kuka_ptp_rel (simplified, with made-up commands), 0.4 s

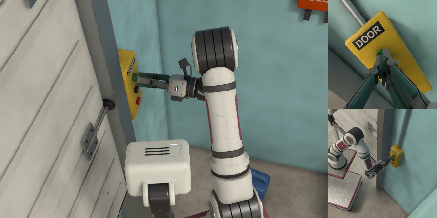R joints 3 32 -13 131 -73 -91 -124, 788 114 1061, 51 86 -1, 68 -42 -60, 0. Torso joints 374. Camera -103 233 2077, 59 -12 -80, -27 -96 -6

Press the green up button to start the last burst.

PTP_REL {A1 -1.00, A2 0.13, A3 0.78, A4 -0.59, A5 1.46, A6 1.02, A7 0.28}
